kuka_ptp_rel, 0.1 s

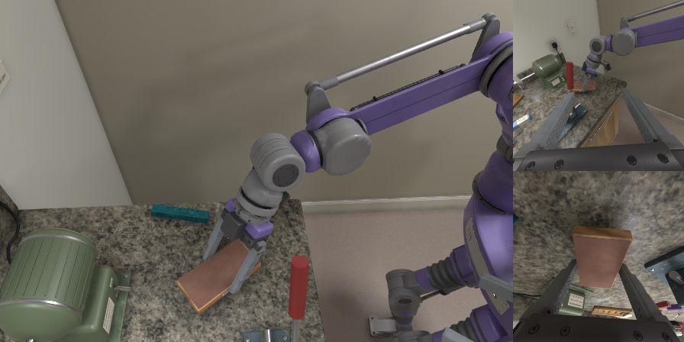R joints -22 37 93 8 55 -23, 637 136 45, 36 32 -87, -66 75 0, 69. L joints 54 -15 94 75 96 80, 342 287 276, 67 -65 -36, -71 -71 -5, 80. Torso joints 279. Camera 580 442 666, 0 -66 -75, -100 -3 2

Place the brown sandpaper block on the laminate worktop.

R: PTP_REL {A1 -0.31, A2 -3.28, A3 2.36, A4 -2.41, A5 -0.60, A6 4.96}
R: GRIP(59.6)
